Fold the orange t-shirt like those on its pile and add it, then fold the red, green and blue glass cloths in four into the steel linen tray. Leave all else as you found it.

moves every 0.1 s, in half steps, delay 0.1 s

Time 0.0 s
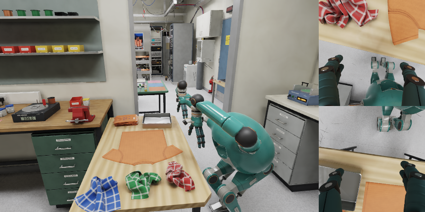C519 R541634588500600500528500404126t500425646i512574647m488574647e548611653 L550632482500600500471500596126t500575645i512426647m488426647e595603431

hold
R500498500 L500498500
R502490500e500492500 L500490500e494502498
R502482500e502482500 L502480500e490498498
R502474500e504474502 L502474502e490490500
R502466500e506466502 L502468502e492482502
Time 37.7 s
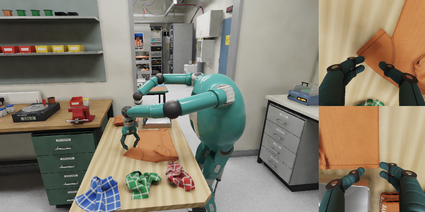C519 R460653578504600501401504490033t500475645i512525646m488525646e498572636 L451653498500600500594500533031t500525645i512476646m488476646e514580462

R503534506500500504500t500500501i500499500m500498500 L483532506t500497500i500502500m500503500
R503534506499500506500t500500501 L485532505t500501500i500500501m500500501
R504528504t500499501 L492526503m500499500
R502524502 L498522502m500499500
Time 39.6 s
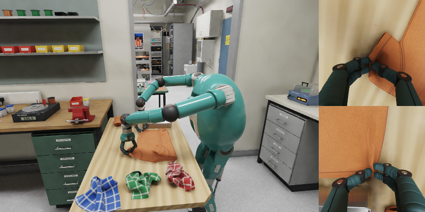C519 R461667580500600500401500490000t500495639i512510642m488509642e499578637 L447665499500600500594500533000t500505638i512492641m488492642e512587469

R504498500t500509497i500491498 L504498502t500493498i500507499m500508498
R504500500t500508497i500492498m500491497 Lt500494498i500506499m500507498
R504502500t500513494i500488496m500487495 L504502500t500489495i500510496m500511496
R504502500t500514493i500487495m500486495 L506502501t500486493i500513495m500513494
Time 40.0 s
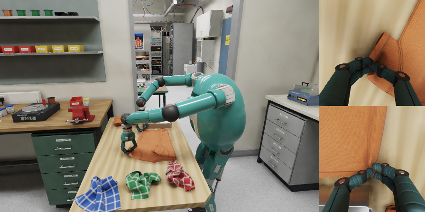C519 R462666580500600500401500490000t500495640i512508643m488509644e499578637 L448664500500600500594500533000t500505640i512493643m488493643e513587469

R506502501t500518490i500484493m500483493 L506502503t500483491i500515494m500516493
R506502501t500520488i500482491m500481491 L506502501t500482490i500516493m500517492
R504502500 L504502500t500481489i500517492m500518492
Rt500520487i500482491m500481490 Lm500519491
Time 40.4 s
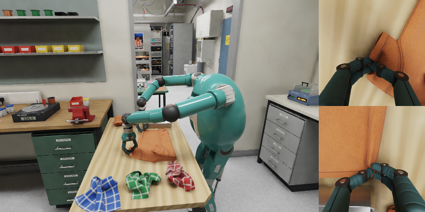C519 R463666580500600500401500490000t500495641i512507644m488508644e499578638 L449664500500600500594500533000t500504640i512494644m488493644e513586468

Lt500481488i500518491
Lt500480488
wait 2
Lm500519490
R500496500 L502492500
R502486500500500502500 L508474499500504502500
R504478500499500506500 L512456499499506506500
R504476500499502508500 L516450500499506506500
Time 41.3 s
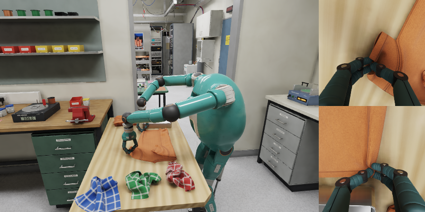C519 R463665580500600500401500490000t500495641i512507644m488508644e499577638 L450662500499600500595501532000t500504641i512494644m488493644e513585466

R506480501499500506500 L520456500500508504500
R506484501500500504500 L520462500500508504500
R506488501500500504500 L524464501500506504500
R506490501499500506500 L526466503500506504500
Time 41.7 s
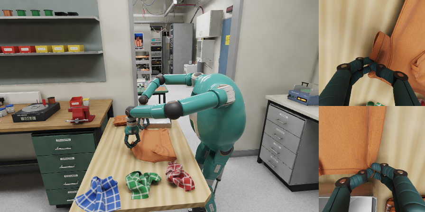C519 R464661580495600500401495490000t500495641i512507644m488508644e500574641 L454653500495600500596505527000t500504641i512494644m488493644e516578458

R508490501499500506500 L530470503499508506500
R510492501499500506500 L534472504497508506500
R510494501499500506500 L538476504498506504500
R512494501499500506500 L538480504500506504500
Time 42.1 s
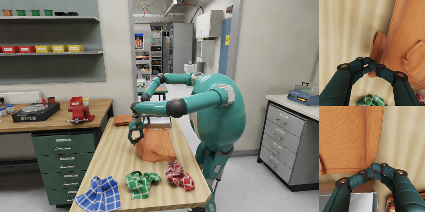C519 R466658580490600499401490490000t500495641i512507644m488508644e501572643 L460646501491600499597509522000t500504641i512494644m488493644e519574452

R512494501499500506500 L538484504500508504500
R512496501 L540486502500508504500
R510498503500500504500 L540490502500506504500
R512498503499500506500 L540494504500506504500
